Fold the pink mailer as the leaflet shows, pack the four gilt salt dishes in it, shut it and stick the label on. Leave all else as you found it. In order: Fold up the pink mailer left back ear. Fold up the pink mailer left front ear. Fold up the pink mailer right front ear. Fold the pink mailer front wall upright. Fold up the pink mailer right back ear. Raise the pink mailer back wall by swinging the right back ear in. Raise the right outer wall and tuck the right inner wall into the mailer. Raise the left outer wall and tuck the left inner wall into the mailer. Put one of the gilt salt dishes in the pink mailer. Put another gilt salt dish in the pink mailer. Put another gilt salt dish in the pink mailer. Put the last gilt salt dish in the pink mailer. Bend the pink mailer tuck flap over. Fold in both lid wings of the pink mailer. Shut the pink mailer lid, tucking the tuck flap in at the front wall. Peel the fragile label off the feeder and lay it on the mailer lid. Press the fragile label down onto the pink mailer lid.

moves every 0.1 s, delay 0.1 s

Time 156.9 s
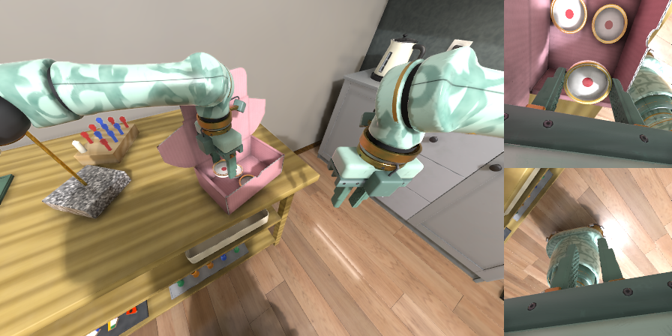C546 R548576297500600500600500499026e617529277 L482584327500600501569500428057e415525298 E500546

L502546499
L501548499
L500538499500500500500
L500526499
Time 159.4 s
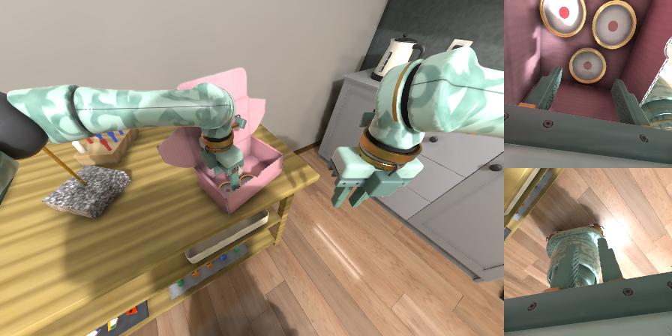C546 R548577297500600500600500499026e617529277 L482592326500600501569500428067e415532299 E500546

L478471473
L469485463500499500500
L466495459499498500500
L463500460499498500500
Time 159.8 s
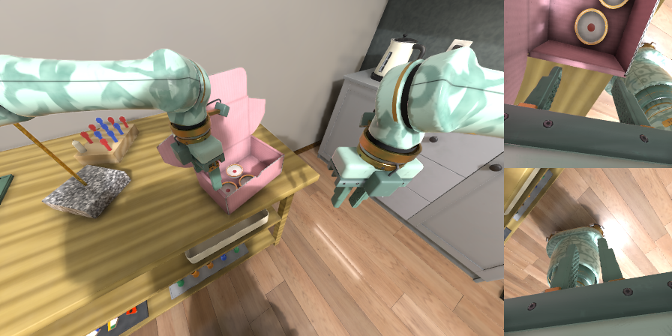C546 R548577297499600500600501499026e617529277 L472581314501600501570500428067e405522292 E500546

L459501463499498501500
L455500469499498501504
L450499477
L447500486499498500500
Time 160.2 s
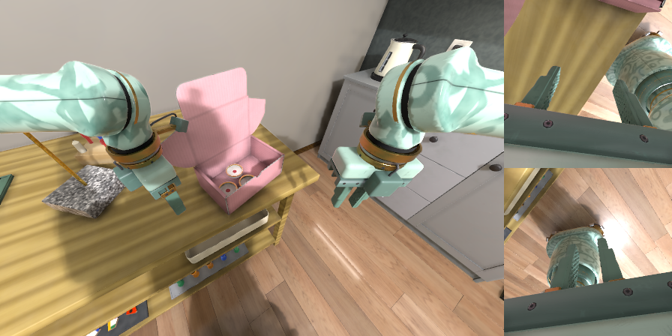C546 R548577297499600500600501499026e617529277 L454581300500600501571500430071e387522279 E500546

L446500494
L445499498499498501500
L444499499
L444500499500498501500
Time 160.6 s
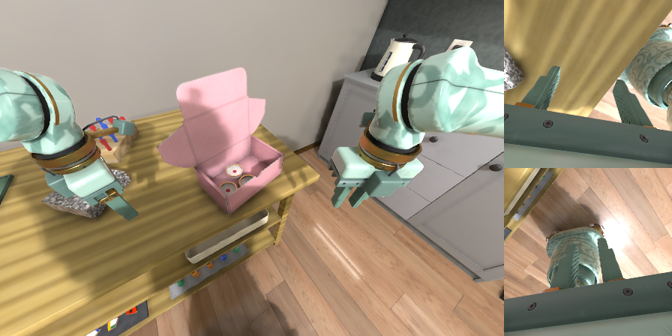C546 R548577297499600500600501499026e617529277 L430580298501600500573499432071e371528260 E500546

L445500497
L445499494500498501503
L445499491
L445500489500498501500
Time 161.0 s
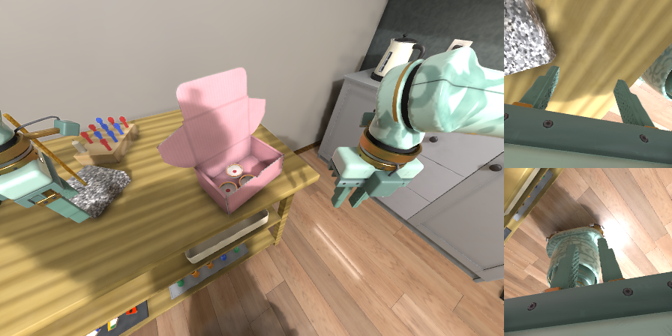C546 R548577297499600500600501499026e617529277 L407580296501600501575500434074e363535241 E500546

L445501486
L446501484499498501500
L447501483
L446501482500498501506e503512474
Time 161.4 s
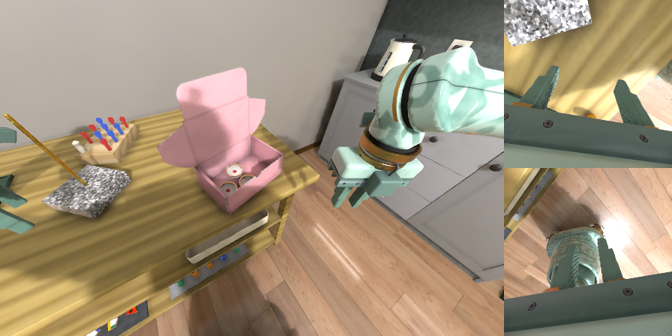C546 R548577297499600500600501499026e617529277 L383580291501600500576499435074e362541225 E500546

L446501482500498501500e503512478
L447500482500498501500e504510483
L447500482e503508487
L447501481499498501500e502506491
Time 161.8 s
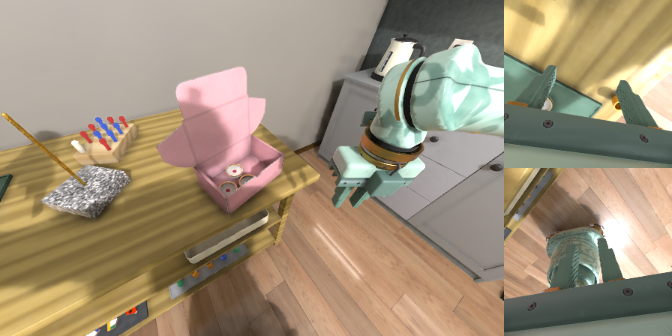C546 R548576297499600500600501499026e617528277 L358579283501600501578500437080e363547213 E500546

L446501482e502506495
L446502482500498502500
L447503482500498502500
L452510483499498501500
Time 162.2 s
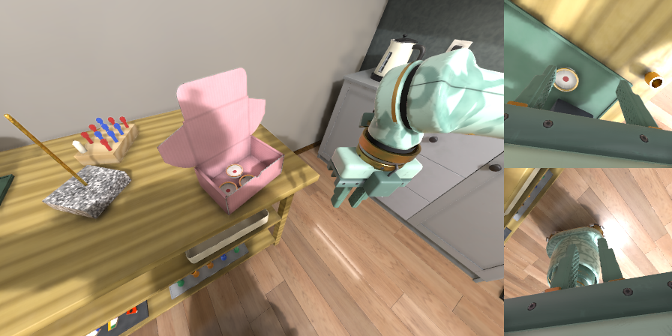C546 R548577297499600500600501499026e617529277 L335580276501600501580500439080e363549212 E500546

L461523487e501508504
L474535491e502513500
L487542495e503516497
L495535498
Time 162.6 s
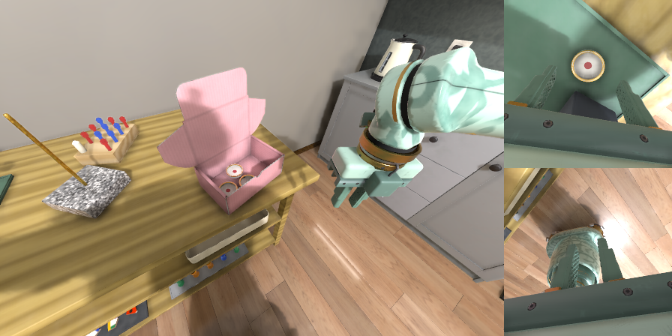C546 R548576297500600500600500499026e617529277 L324591272501600500580499440080e363551213 E500546

L498517499
hold
hold
hold
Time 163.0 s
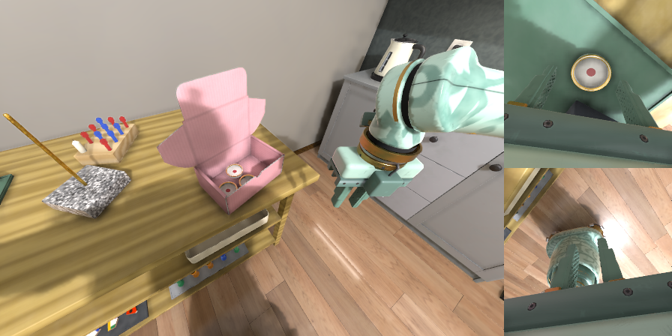C546 R548576297500600500600500499026e617529277 L323598271500600500580500440080e364554213 E500546

hold
hold
L501500499
hold
L500500499
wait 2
L502509498
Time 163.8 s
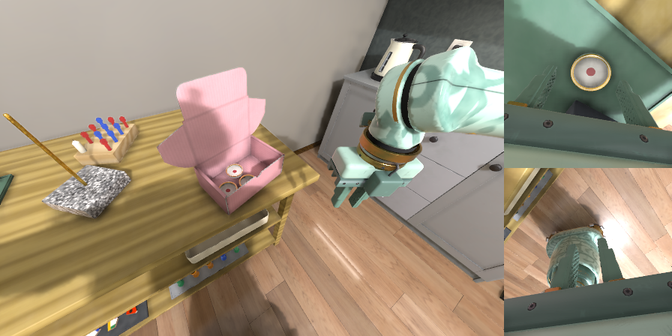C546 R548576297500600500600500499026e617529277 L323598271500600500580500440080e364555212 E500546

L504518497
L504519498
L502516499
L500509499
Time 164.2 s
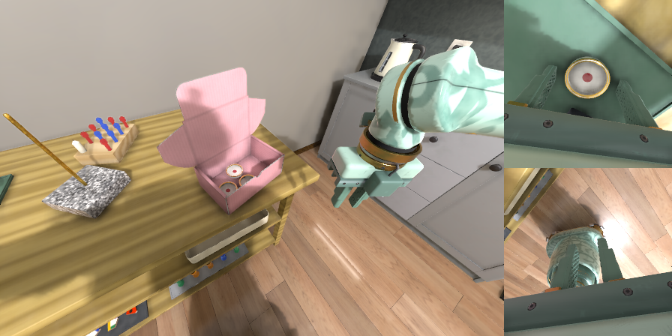C546 R548576297500600500600500499026e617529277 L324604270500600500580500440080e365556211 E500546

hold
hold
L500501500501500500496
hold
L500501499500500500496
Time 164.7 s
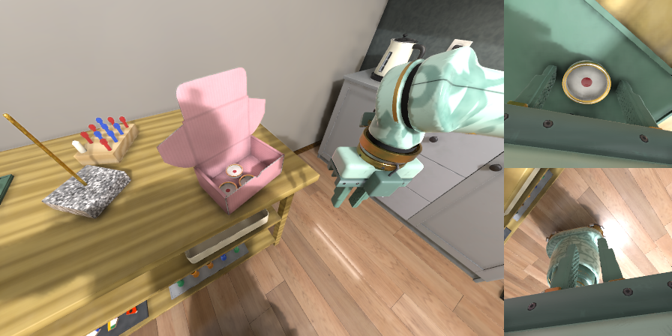C546 R548576297500600500600500499026e617529277 L324606270500600500580500440079e365557210 E500546

L499501500500500501496
L499501500500500501496
L500501500501500500496
L499501500501500500496
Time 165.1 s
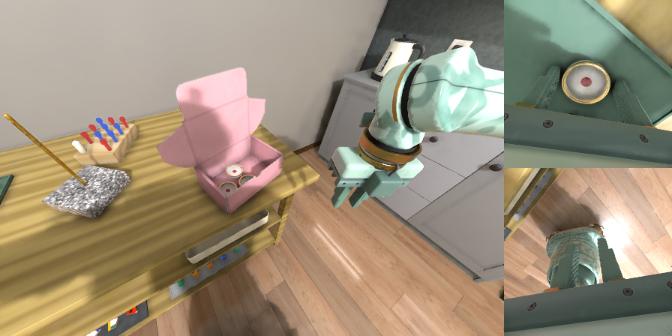C546 R548577297499600500600501499026e617529277 L324606270500600500580500440071e364557211 E500546

L499501500500500500496
L499501500500500501496
L500501500501500501496
hold
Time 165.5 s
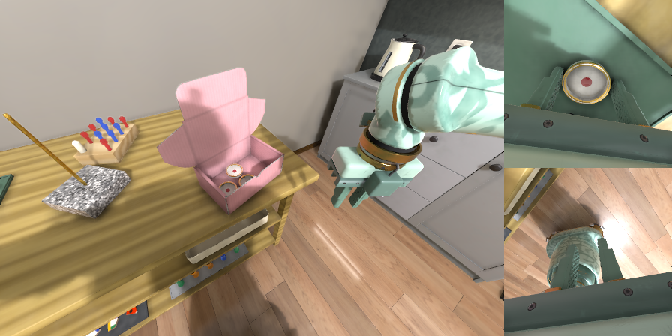C546 R548577297500600500600500499026e617529277 L324606270500600500580500440064e365557210 E500546

L499501500500500500496
hold
L500501500501500500496
L500501500e501505500
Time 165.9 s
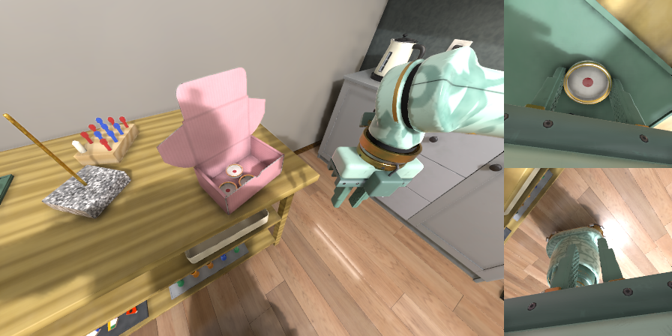C546 R548577297500600500600500499026e617529277 L324606270500600500580500440058e364557210 E500546

L500501500500500500496
L500497500
L500478500500500500505
L500457499
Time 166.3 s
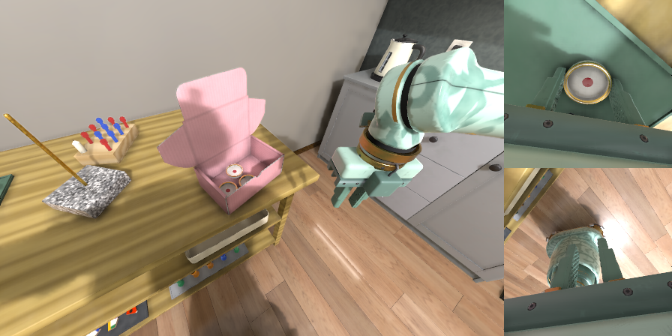C546 R548577297500600500600500499026e617529277 L324606270500600500580500440057e365557211 E500546

L503447500500500500500e496484505
L508448502e497487506
L523462508
L538476513
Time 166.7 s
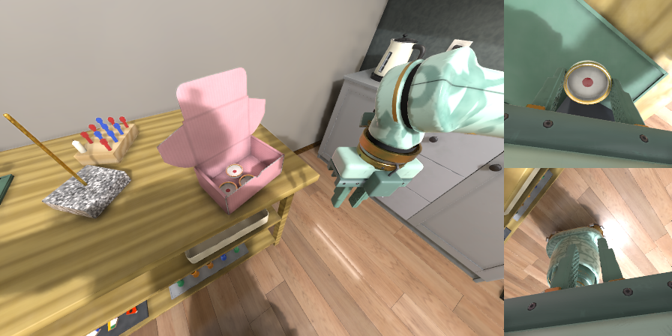C546 R548577297500600500600500499026e617529277 L325586271500600500580500440057e363552212 E500546

L547488516
L550496517e500496499
L552499517e499498502
L552499517e498495506
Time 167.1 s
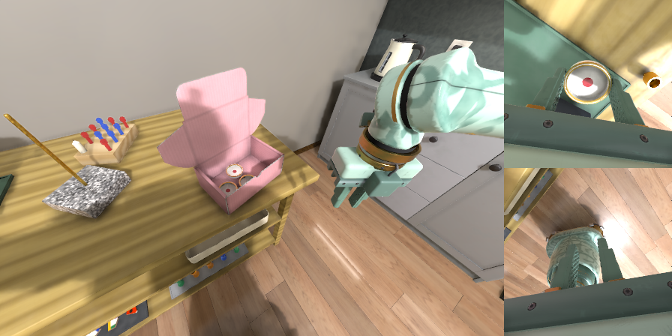C546 R548577297500600500600500499026e617529277 L347580278499600500580501440057e363548211 E500546

L552499517e498494510
L552499518
L551499517
L551500517
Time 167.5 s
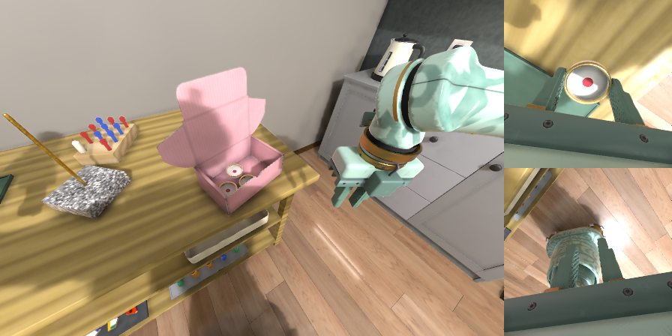C546 R548576297500600500600500499026e617529277 L366580285499600500580500440057e362545215 E500546

L552500517
L552499517
L553499516
L553499514
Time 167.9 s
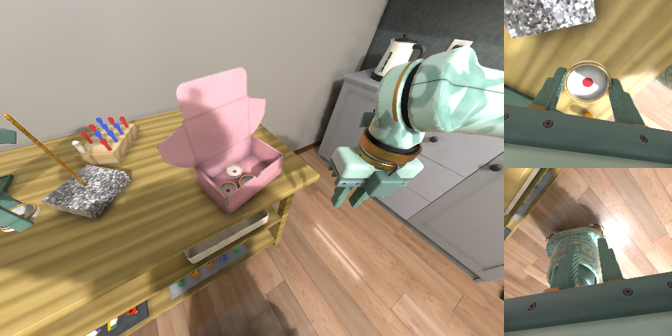C546 R548576297500600500600500499026e617529277 L388580292499600500580500440057e362540226 E500546

L553499511
L554500509e507485539
L555500506e511483541
L555500503e514483541
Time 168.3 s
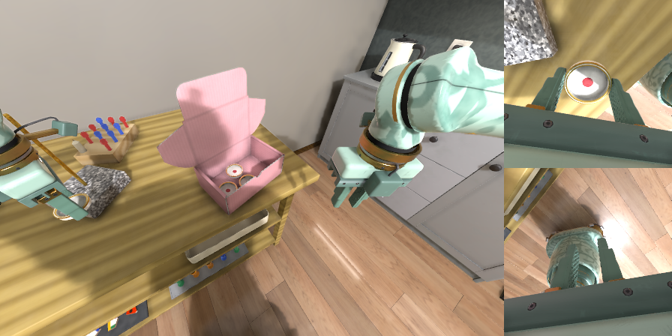C546 R548577297500600500600500499026e617529277 L411580297499600500580500440057e364535243 E500546

L554501501
L554500500
L555500499
L555500501
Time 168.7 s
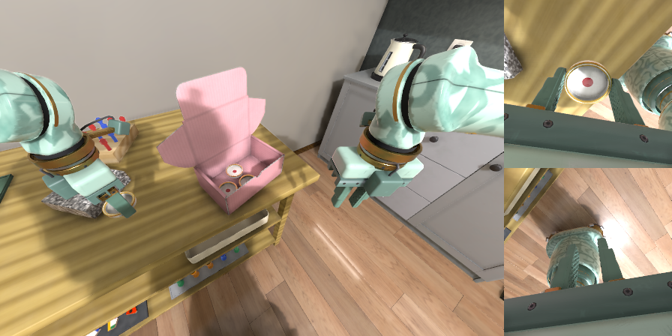C546 R548576297500600500600500499026e617528277 L435580298499600500580501441057e372528262 E500546

L553500508
L551500515
L548499524
L544497531
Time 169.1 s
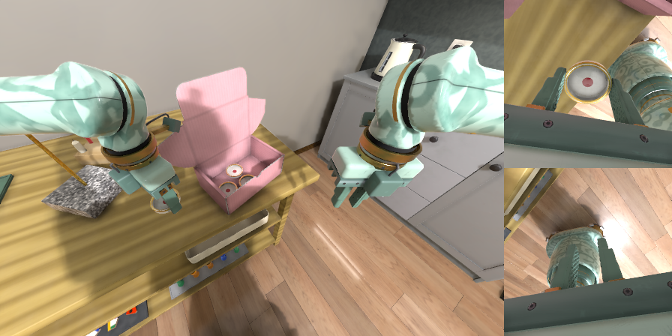C546 R548576297500600500600500499026e617528277 L457581301499600499580501441057e388522281 E500546

L540497535
L538497538
L537496540
L537496540
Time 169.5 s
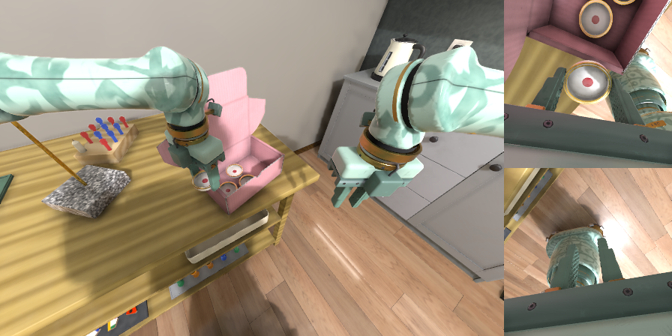C546 R548576297500600500600500499026e617528277 L477580318499600499580500441057e411521295 E500546

L537497539
L536497539
L536497540
L535499539
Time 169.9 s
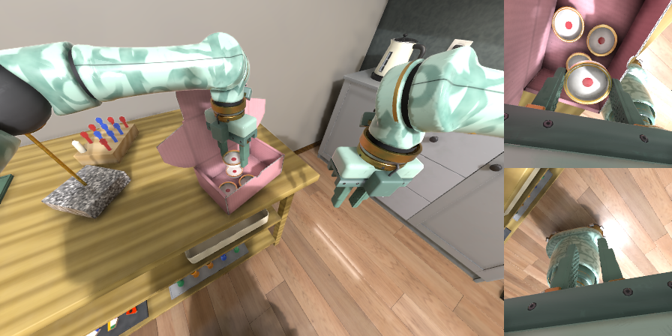C546 R548576297500600500600500499026e617528277 L491579333499600499580500440057e427522300 E500546

L531509534
L525519527
L514515515
L505505505
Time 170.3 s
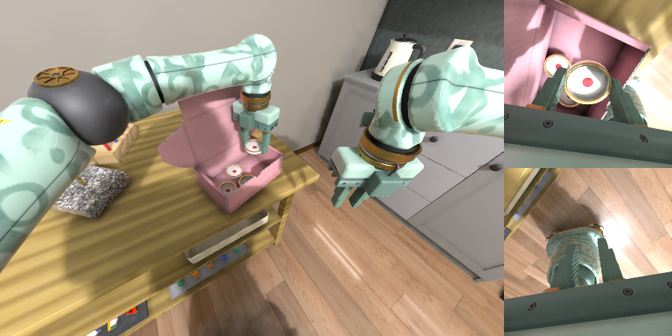C546 R548576297500600500600500499026e617528277 L504583347500600499580500440057e448529302 E500546

hold
hold
hold
hold
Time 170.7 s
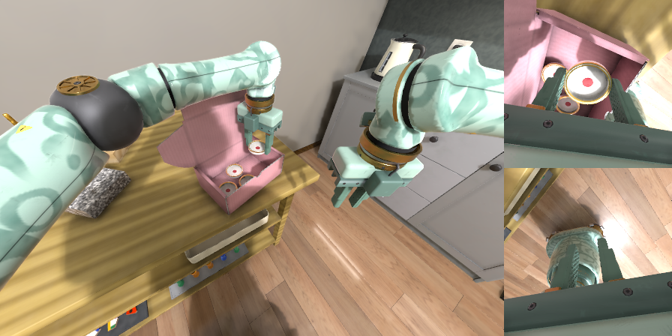C546 R548576297500600500600500499026e617529277 L506584349500600500580500440057e450530302 E500546

hold
L500498500
hold
L500499500
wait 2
L500523499
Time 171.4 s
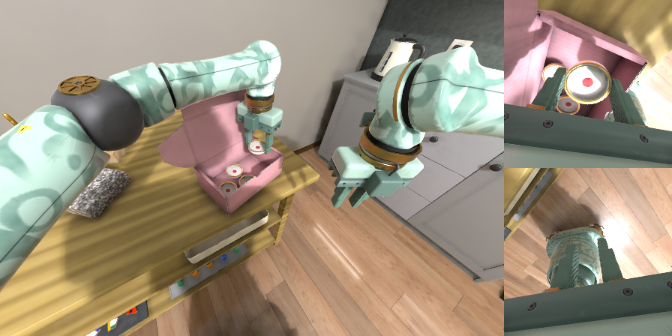C546 R548576297500600500600500499026e617529277 L506584349500600500580500440057e451530302 E500546

L500545499
L500548499
L500538499
L500526499
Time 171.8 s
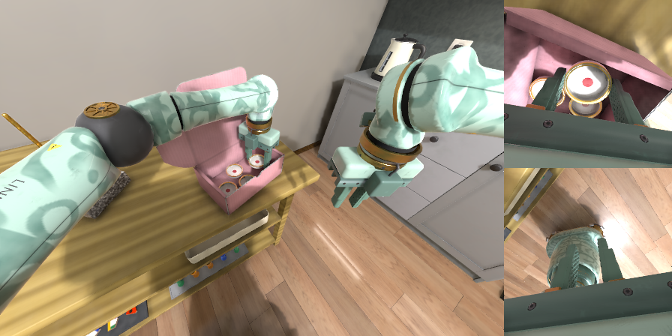C546 R548576297500600500600500499026e617529277 L506601349500600500580500440057e450538302 E500546

L500517499
L500509499
hold
hold
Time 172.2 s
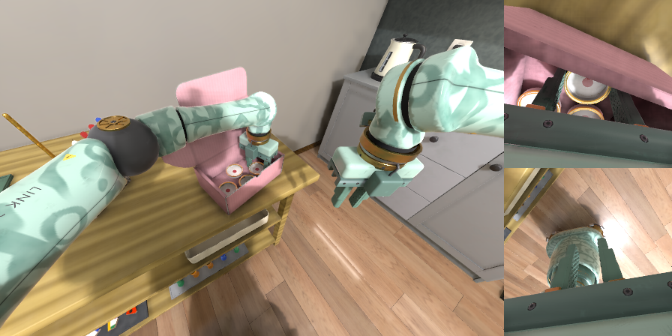C546 R548576297500600500600500499026e617528277 L506608349500600500580500440057e450544302 E500546

hold
L500499500500500500510
hold
hold
hold
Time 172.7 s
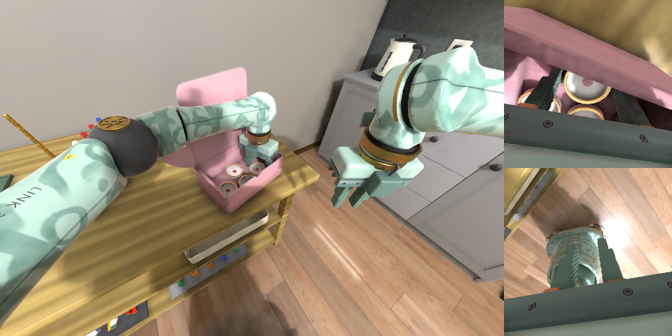C546 R548576297500600500600500499026e617529277 L506608349500600500580500440067e451544302 E500546

L497489496
L491470491
L482460483
L473463473
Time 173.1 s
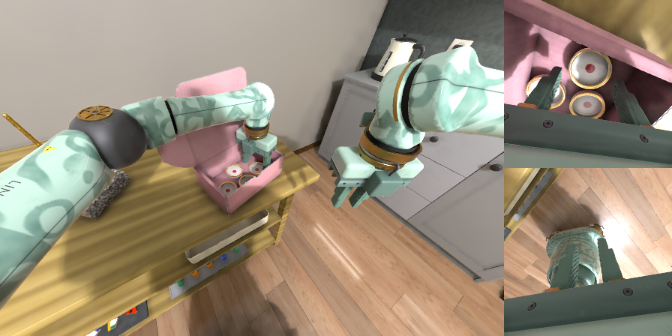C546 R548576297499600500600501499026e617529277 L503600346500600501580501440067e447540303 E500546

L468468468e452471495
L466470466
L468471463499500500500
L473474458
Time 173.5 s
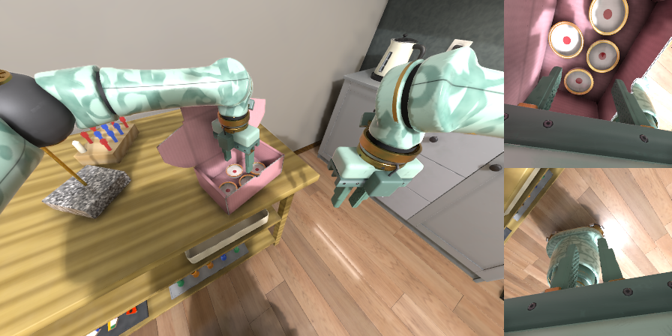C546 R548577297499600500600501499026e617529277 L489586333500600501580501440067e426528301 E500546

L483479453
L494485447
L501489444
L503490444
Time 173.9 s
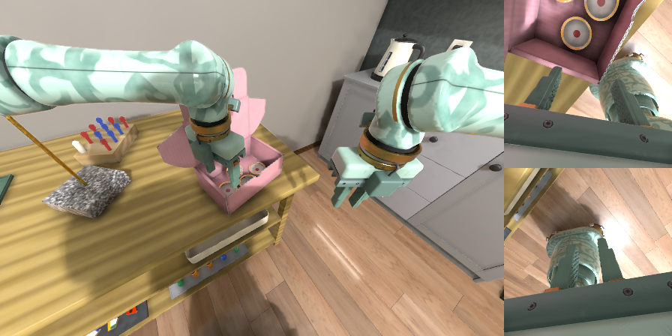C546 R548577297499600500600501499026e617529277 L483578312500600501580501440067e413519295 E500546

L502492456
L501496479
hold
L500500499
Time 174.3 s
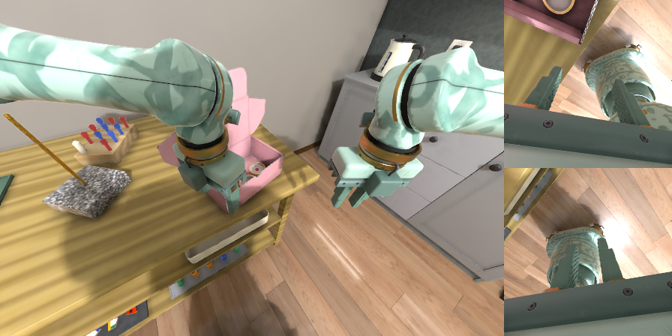C546 R548577297500600500600500499026e617529277 L484576298500600501580501441067e412512292 E500546

hold
L500499499
hold
hold
R500495499e500490497 L500495499e500493497
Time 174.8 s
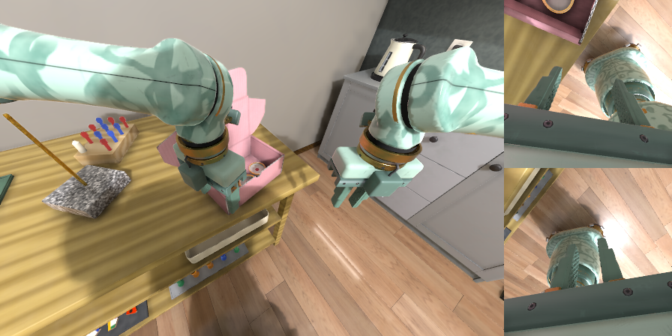C546 R548577297500600500600500499026e617529277 L484576298500600500580500440067e412512292 E500546

R500487498e499478493 L501487498e501481492
R500479498501500500500e499470491 L501479498501500500500e501471489
R500475498e498468490 L500475498e501469487
R500476499e498470491 L500476499e501473489
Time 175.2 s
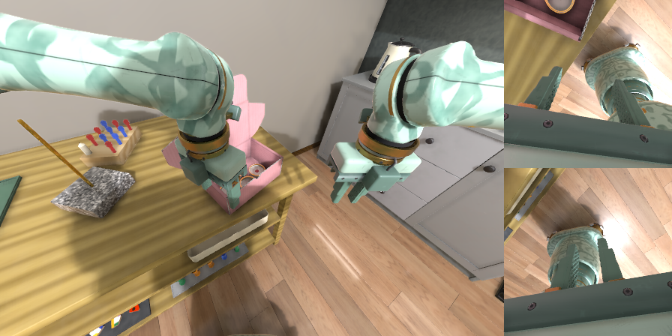C546 R548575300499600500600501499026e617526278 L484574300500600501580501440067e413510293 E500546

R499478500e498474492 L500478500e501477491
R499480499e497476493 L500480499e501478492
R500479500e497474493 L500479499e501476491
R500480500e498476493 L500480499e501478492
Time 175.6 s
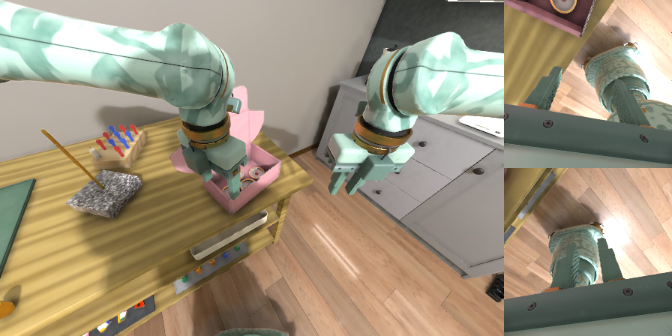C546 R548575304499600500600501499026e616523279 L484574305500600501580501441067e413508293 E500546

R500481500e498477494 L500482500e501480493
R500481500e498477494 L500481501e501479493
R500480500e497475494 L500480500e501478493
R500482500e497475494 L500482500e501479494
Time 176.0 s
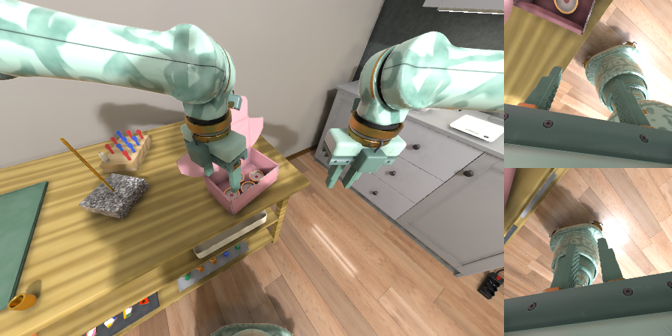C546 R548575309499600500600501499026e615521280 L484574309500600501580501441067e414508294 E500546

R500487500e497479496 L500487500e501483495
Re498488498 Le501492498
R500499500499500500500 L500499501
hold
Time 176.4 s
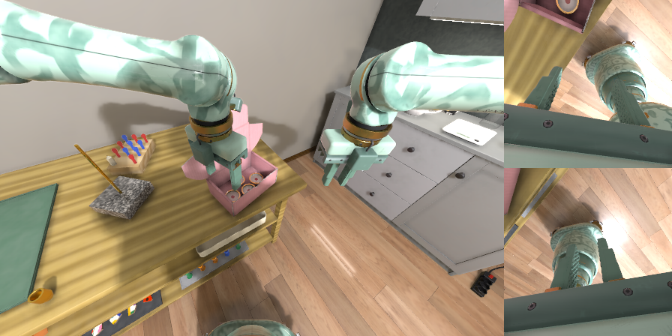C546 R548578312500600500600500499026e614519282 L484577313500600501580501440067e415508295 E500546

hold
R500498499
hold
B501497504
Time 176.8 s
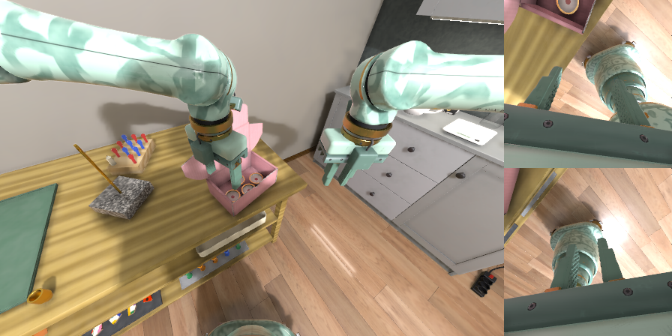C546 R548578312500600499600500499026e614519281 L484577313500600501580501440067e415508295 E500546

B502489512
L500499500499500500500 B504480522
B506471532
L502500500500500500500 B507463541
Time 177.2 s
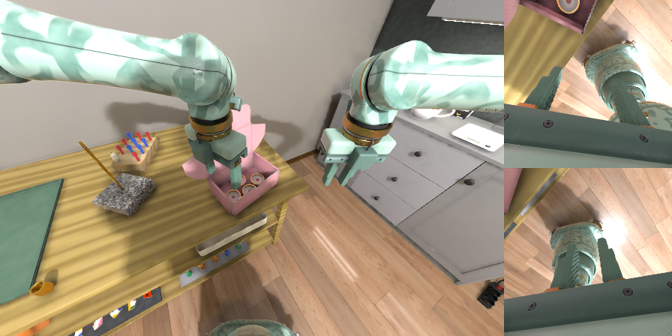C546 R548578312500600499600500499026e614519281 L484577313500600500580500440067e415508295 E500546

L501500500 B509456549
B511450555
B513445561
B514441566
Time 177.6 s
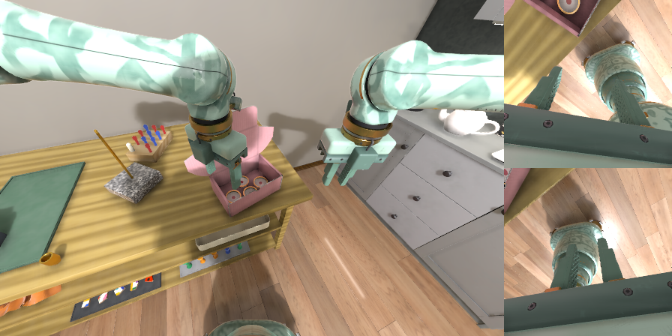C546 R548578312500600499600500499026e614519282 L484577313500600500580500440067e415508295 E500546

B515438569
B515437570
B516437571
B515438570
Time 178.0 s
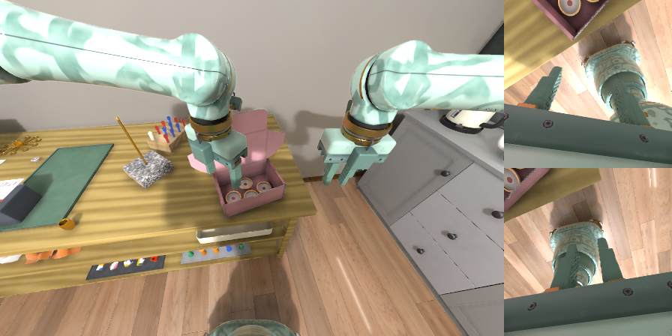C546 R548578312500600499600500499026e612519278 L484577313500600500580500440067e413508297 E500546

B514440567
B513444563
B512448557
B510454551
